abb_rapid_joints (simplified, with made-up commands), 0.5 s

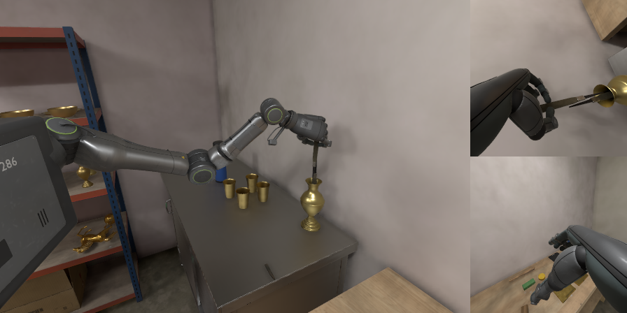R joints 20 91 132 46 -58 106, 607 -425 500, 61 44 -66, 76 -57 33, 114, tips 18 -13 147, 25 124 148, 5 125 149, -15 125 145, -33 123 122. L joints 56 30 76 16 -72 -51, 912 427 380, 51 61 -61, -77 64 0, 5, tips 22 -38 129, 24 -68 131, 8 -54 75, -12 -51 67, -26 -50 60. Torso joints 874. Camera 527 -390 653, 7 94 -34, 99 -10 -5
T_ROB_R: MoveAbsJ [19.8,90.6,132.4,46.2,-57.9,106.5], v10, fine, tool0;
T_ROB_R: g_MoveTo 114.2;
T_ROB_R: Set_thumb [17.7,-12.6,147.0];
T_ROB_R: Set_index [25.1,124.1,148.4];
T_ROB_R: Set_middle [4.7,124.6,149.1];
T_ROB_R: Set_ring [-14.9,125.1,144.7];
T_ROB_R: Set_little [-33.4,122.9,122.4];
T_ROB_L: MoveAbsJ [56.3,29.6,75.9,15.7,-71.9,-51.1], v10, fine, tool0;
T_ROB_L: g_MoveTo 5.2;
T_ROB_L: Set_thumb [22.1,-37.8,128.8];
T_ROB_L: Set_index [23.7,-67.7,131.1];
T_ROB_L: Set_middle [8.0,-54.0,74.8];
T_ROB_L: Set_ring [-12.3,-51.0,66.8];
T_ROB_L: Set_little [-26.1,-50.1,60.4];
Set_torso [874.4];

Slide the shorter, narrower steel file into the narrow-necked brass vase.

T_ROB_R: MoveAbsJ [19.8,90.6,132.4,46.2,-57.8,106.5], v10, fine, tool0;
T_ROB_L: MoveAbsJ [50.3,27.4,76.3,12.4,-63.9,-51.4], v150, fine, tool0;
T_ROB_L: g_MoveTo 0.0;
T_ROB_L: Set_thumb [23.4,-50.9,121.8];
T_ROB_L: Set_index [24.5,-55.1,123.8];
T_ROB_L: Set_middle [8.1,-54.1,74.8];
T_ROB_L: Set_ring [-12.5,-51.3,66.8];
T_ROB_L: Set_little [-25.5,-49.7,60.6];
